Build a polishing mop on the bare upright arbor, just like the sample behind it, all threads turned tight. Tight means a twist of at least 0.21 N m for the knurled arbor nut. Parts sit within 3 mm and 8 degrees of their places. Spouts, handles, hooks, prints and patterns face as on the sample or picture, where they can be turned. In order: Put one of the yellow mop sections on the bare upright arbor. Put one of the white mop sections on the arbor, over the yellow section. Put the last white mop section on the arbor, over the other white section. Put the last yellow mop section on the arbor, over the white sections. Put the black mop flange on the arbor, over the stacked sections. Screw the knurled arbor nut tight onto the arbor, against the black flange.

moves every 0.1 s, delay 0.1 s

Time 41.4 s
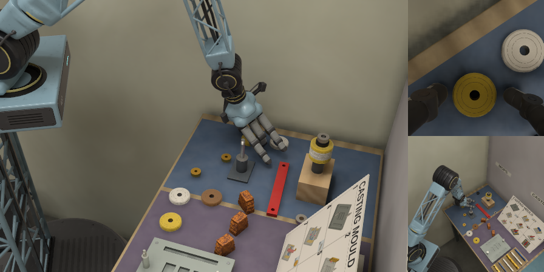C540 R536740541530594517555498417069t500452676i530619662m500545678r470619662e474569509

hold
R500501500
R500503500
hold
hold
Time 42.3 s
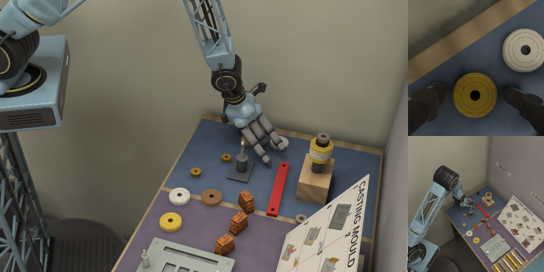C540 R536740541530594518555498417069t500453676i530619662m500545678r470619662e475570509

hold
hold
R500502500t500504500m500497500
R500501500t500505500m500495500
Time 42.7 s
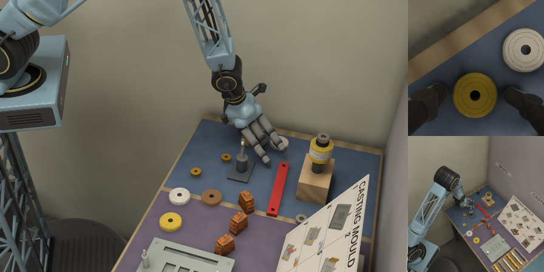C540 R536740541529594518555499417069t500453675i530619662m500545678r470619662e475570508

hold
Rm500495500
Rt500505500m500495500
Rm500495500
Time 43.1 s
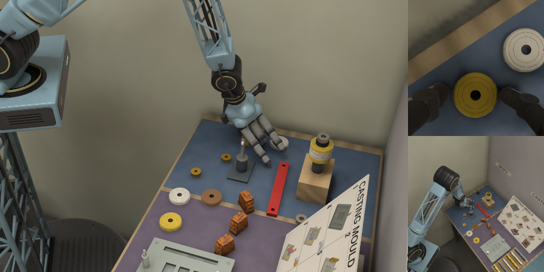C540 R536740541529594518555499417062t500454676i530619662m500540678r470619662e475570508

Rt500505500m500495500
R500501499t500505500m500495500
Rm500495500
Rt500505500m500495500
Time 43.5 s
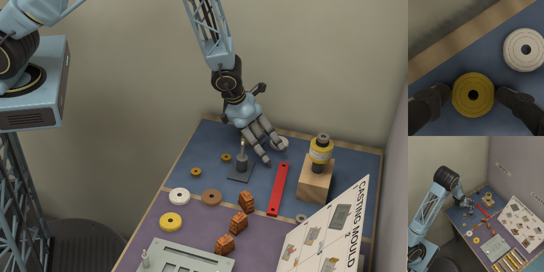C540 R536740541529594518555499417054t500457676i530619662m500534678r470619662e475570508

Rt500501500m500499500
Rt500505499i500504496m500493498r500504496
Rt500510498i500501500m500486496r500501500
R501500500t500513498i500496503m500482495r500496503
R501496500i500494505r500494505
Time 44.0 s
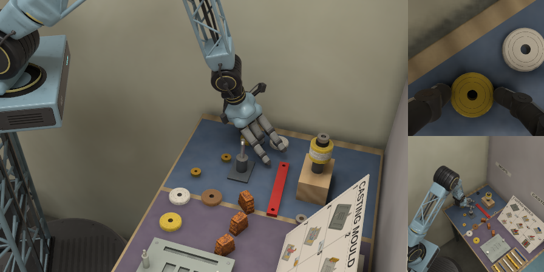C540 R536740541529594518555498417050t500458676i530618663m500531678r470618663e474570508

R501491499t500513498i500492506r500492506
R501480497500501499500t500513498i500492505r500492505
R503470493500503500500i500494504m500483495r500494504
R506460487500506500500i500494503r500494503
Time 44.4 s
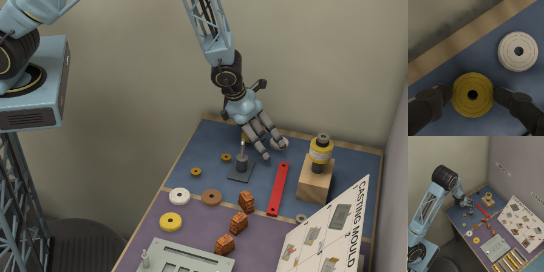C540 R537733539531594517554498416049t500459676i530608670m500532678r470608670e470564509

R508454483500509500500i500493504m500482495r500493504
R508451478500511500500
R507451476500513500500i500493504r500493504e467470508
R505458474499516500500e469474512
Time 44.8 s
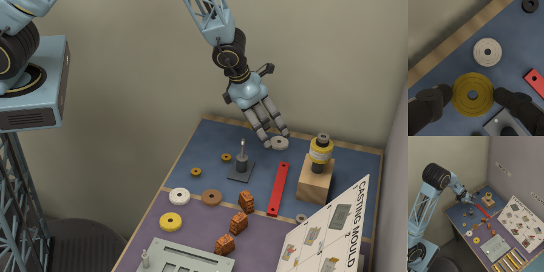C540 R540714531533594513541498409049t500459676i530602673m500532678r470602673e457552511

R500466475499518501500e473478518
R492480478500519501500e480484523
R485491482500519500500
R476500487499518500500
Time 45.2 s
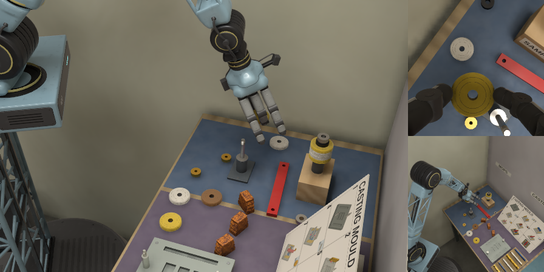C540 R537705522535594504516499401049t500459676i530598675m500532678r470598675e448545518

R471501492499518500500
R469500497499516500500
R472500499499513500500
R479501500499509501500
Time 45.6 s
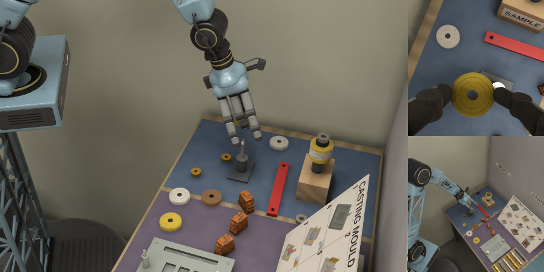C540 R527705520535594497496499400049t500459676i530598675m500532678r470598675e444542526

R487501500499506501500
R494500500
hold
hold
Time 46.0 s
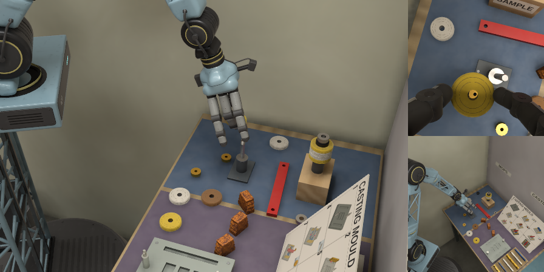C540 R522705520534594494489498401049t500459676i530598675m500532678r470598675e441540533

hold
hold
R501501496
R503502490
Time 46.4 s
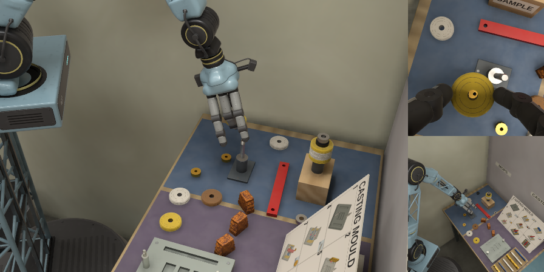C540 R522705520534594494489498401049t500459676i530598675m500532678r470598675e441541533

R507503480
R509504473
R509507473
R508509478
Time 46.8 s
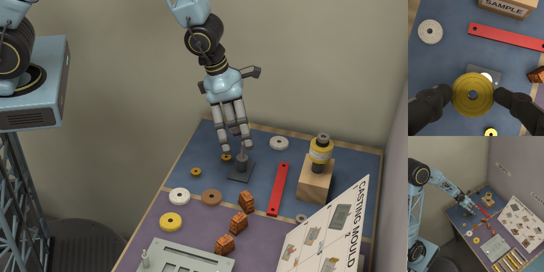C540 R525707510534594494489497401049t500459676i530598675m500532678r470598675e445542525

R504511488
R501510496
R500511499
R500514500
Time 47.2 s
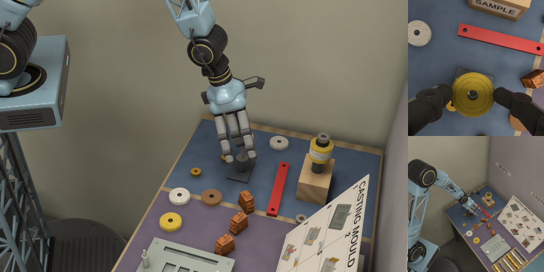C540 R526710507534594494489497401049t500459676i530598675m500532678r470598675e448544521

R500521500
R500526500
R499529500
R500527501
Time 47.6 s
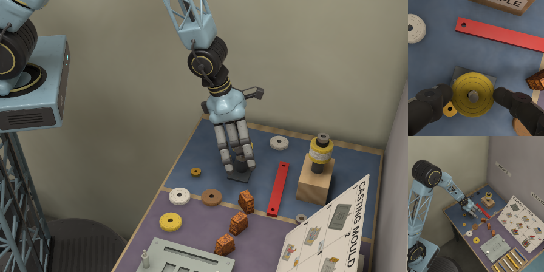C540 R526719507534594494489497401049t500459676i530598675m500532678r470598675e454549519

R500520500
R500512500
R500505500
hold
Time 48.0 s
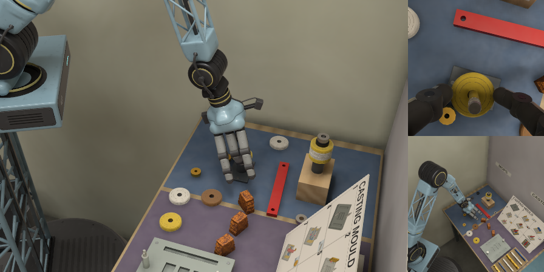C540 R527727507534594494489497401049t500459676i530598675m500532678r470598675e461555517

hold
hold
R499500500t500506499m500491498
Rt500501500m500499500
R500500500t500499500m500501500
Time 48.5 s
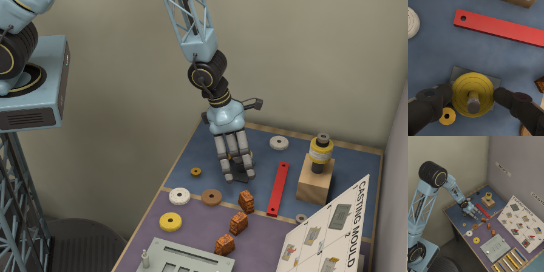C540 R526727507534594494489497401050t500459676i530598675m500532678r470598675e461554517

Rt500499500
Rt500499500m500500499
Rt500498500m500501500
R500499500t500495500i500502499m500505500r500502499
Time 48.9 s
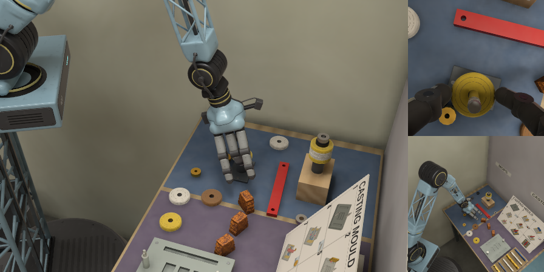C540 R526727507534594494489497401053t500457676i530598675m500534678r470598675e461554517

R500498500t500490500i500514492m500513500r500514492
R500494500t500492500i500516490m500511500r500516490
R499489500t500496500i500515490m500507500r500515490
R499478500500502500500t500501500i500511492r500511492
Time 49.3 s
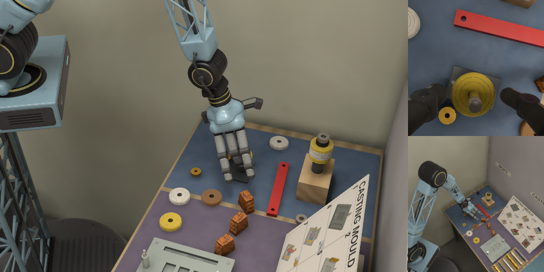C540 R526726507534594494489497401069t500450676i530608670m500543678r470608670e460554517

R496471500500505500500t500503500i500511491r500511491
R482475499500510500500t500503500i500509493r500509493
R467485497500515500500
R457493495500519501500i500503497r500503497
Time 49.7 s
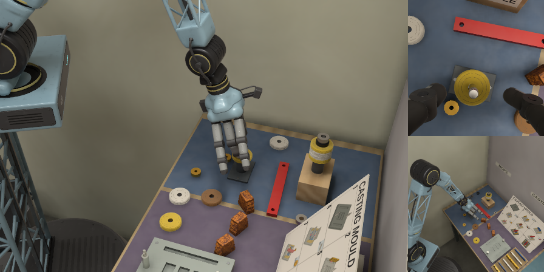C540 R522716507533594491480498402070t500452676i530623659m500545678r470623659e450546525

R454497495500520501500
R454501494499520501500
R454505491499519501500
R456511485499519501500
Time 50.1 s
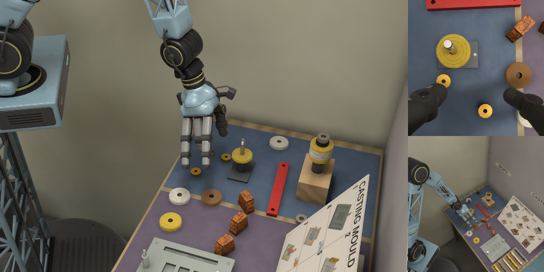C540 R506715505530594484457498410069t500452676i530624657m500545678r470624657e444543532

R457517479500520501500e509506502
R462525473500519501500e521513492
R468529470500516501500
R477530471500513501500
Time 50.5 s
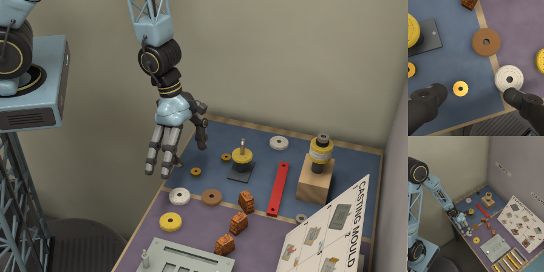C540 R489721497524594477435498424069t500452676i530624657m500545678r470624657e447545532

R484526474500510501500
R491518482500506501500
R494511490500503500500
R497505495
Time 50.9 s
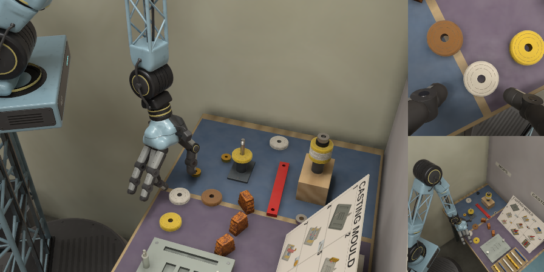C540 R482731487520595474424498435069t500452676i530624657m500545678r470624657e458552522

hold
hold
hold
R502503498
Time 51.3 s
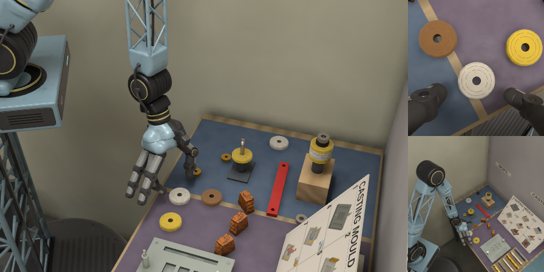C540 R481733486520594474424498435069t500452676i530624657m500545678r470624657e459553519

R503508496
R504515493
R504519492
R503517494
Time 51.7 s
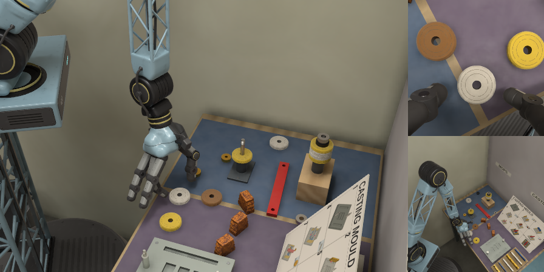C540 R482736484520594474424498435069t500452676i530624657m500545678r470624657e462556517

R502511497
R500505499
hold
hold
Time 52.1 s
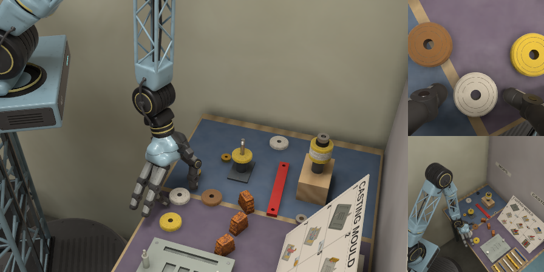C540 R483740483520594474424498435069t500452676i530624657m500545678r470624657e467560513

hold
Rt500504500m500497500
Rt500505500m500495500
R500500500
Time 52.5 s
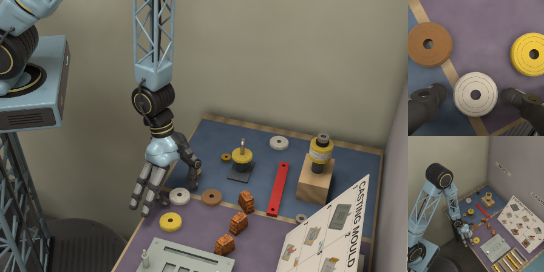C540 R483741483520594474424499435068t500453676i530624657m500544678r470624657e467560512

R499500500t500505500m500495500
Rt500505500m500495500
Rt500505500m500495500
Rt500505500m500495500
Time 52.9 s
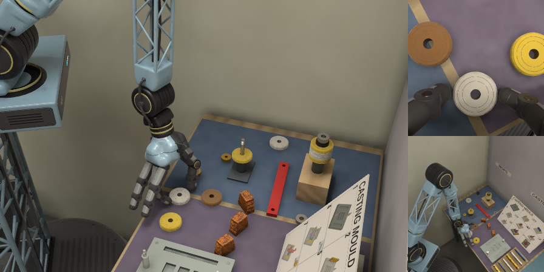C540 R483740483520594474424498435057t500457676i530624657m500537678r470624657e467560513

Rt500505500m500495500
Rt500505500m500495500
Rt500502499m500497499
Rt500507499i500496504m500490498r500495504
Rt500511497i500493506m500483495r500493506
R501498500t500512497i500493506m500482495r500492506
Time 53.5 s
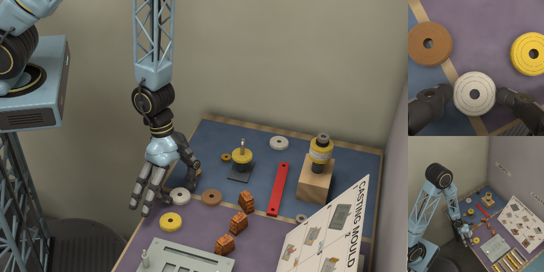C540 R483740483520594474424498435052t500460676i530624657m500535678r470624657e467560513

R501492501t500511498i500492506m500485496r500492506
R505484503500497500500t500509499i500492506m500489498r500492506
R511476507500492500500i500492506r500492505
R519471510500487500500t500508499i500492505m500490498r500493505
